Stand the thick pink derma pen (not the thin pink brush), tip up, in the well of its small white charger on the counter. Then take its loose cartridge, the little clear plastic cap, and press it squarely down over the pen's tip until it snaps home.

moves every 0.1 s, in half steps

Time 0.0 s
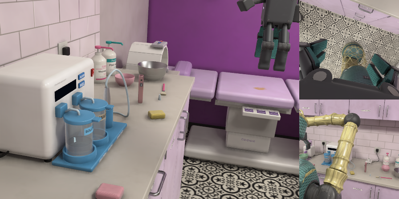C520 R570538431500600501522499597112e609469543

R500500500500500500460
R497504512500498504460
R490510533501496510460
R483514558500496514464
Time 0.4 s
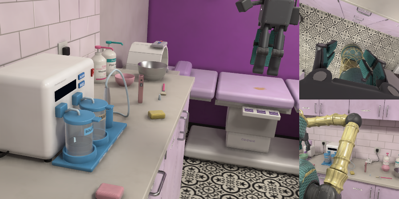C520 R568539435495600501520500598065e610469546

R476518576500494514500
R471522587500494514500
R468526595500494514500e526510580
R467528599502496514500
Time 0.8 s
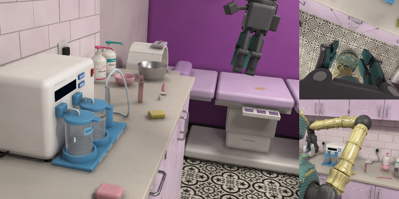C520 R562545455485599500516502599065e615471562

R467526601502496514500
R465526600502494514500
R467528601502494514500
R469528601500494514500
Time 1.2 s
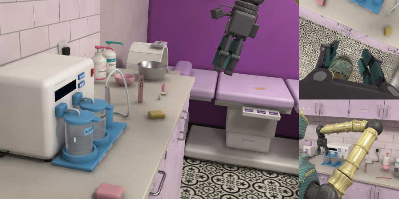C520 R555551477474597500511503599065e621476581

R467526599500496516500
R467526601502496516500
R467526599502494514500
R467526599502494514500
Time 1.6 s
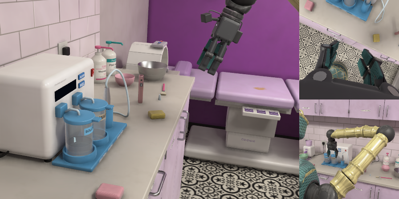C520 R548557499464593499507504600065e629484599

R467528601502496514500
R467528601502496514500
R467526599502496514500
R467526599502494516500
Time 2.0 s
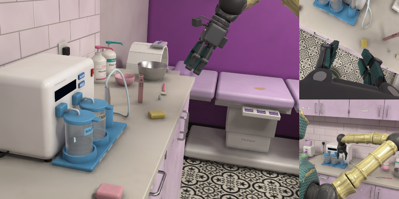C520 R540563520454589498503503600065e638495614

R467526599500494516500
R469528601500496514500
R467526601502496514500
R467526599502494516500
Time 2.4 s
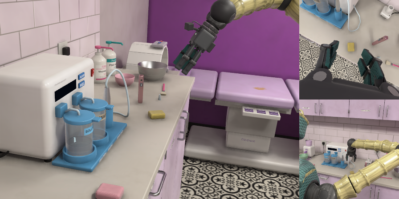C520 R533569542445583496498503600065e648506627

R467526599502494516500
R469528601502496514500
R467526601500496514500
R468526597500496516500
